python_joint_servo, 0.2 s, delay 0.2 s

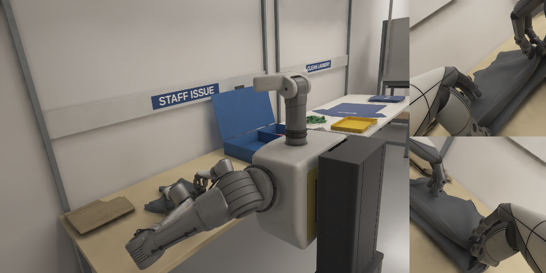R joints 45 42 -64 104 6 -56 70, 710 -103 841, 33 8 -94, 91 24 34, 0, tips 18 46 132, 27 61 136, 7 62 136, -12 56 132. L joints 44 37 -64 100 2 -55 71, 715 72 832, 36 -10 -93, -90 25 -37, 59, tips 12 -13 134, 25 -89 135, 7 -89 135, -12 -89 131. Torso joints 688. Base. Camera -353 700 1549, 74 -61 -29, -66 -74 -11
right.servo_j([0.779, 0.729, -1.112, 1.815, 0.096, -0.976, 1.225])
right.gripper.move(0.000)
right.move_thumb(0.018, 0.046, 0.132)
right.move_index(0.027, 0.061, 0.136)
right.move_middle(0.007, 0.062, 0.136)
right.move_ring(-0.012, 0.056, 0.132)
left.servo_j([0.776, 0.652, -1.118, 1.753, 0.027, -0.957, 1.242])
left.gripper.move(0.059)
left.move_thumb(0.012, -0.013, 0.134)
left.move_index(0.025, -0.089, 0.135)
left.move_middle(0.007, -0.089, 0.135)
left.move_ring(-0.012, -0.089, 0.131)
torso.move(0.688)
base.move(0.000, 0.000, 0.000)

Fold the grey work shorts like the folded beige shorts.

right.servo_j([0.758, 0.759, -1.103, 1.837, 0.095, -0.964, 1.222])
right.move_thumb(0.020, 0.068, 0.123)
right.move_index(0.023, 0.044, 0.129)
right.move_middle(0.006, 0.053, 0.132)
right.move_ring(-0.012, 0.055, 0.131)
left.servo_j([0.773, 0.650, -1.118, 1.749, 0.020, -0.953, 1.244])
left.gripper.move(0.062)
left.move_thumb(0.013, -0.011, 0.134)
left.move_index(0.025, -0.088, 0.135)
